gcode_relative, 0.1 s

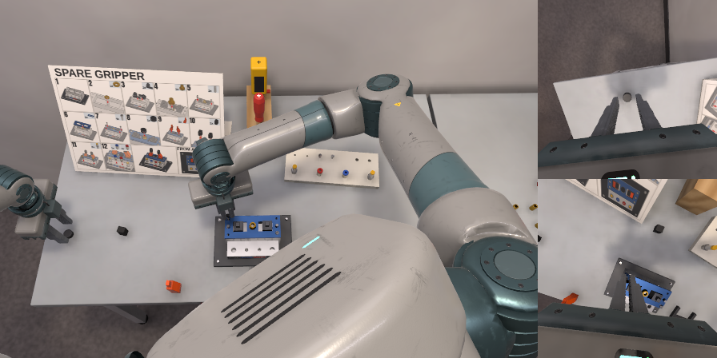R 464 5 96, 0 -1 -100, -4 -100 1, 7. L 570 408 36, 0 0 -100, 96 -29 0, 39. Base. Camera 72 36 1053, 42 -15 -90, -31 -95 1

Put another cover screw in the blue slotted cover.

T1 G91 G1 X0.0 Y0.1 Z-2.0 A-0.1 B0.1 C0.0 S0.4
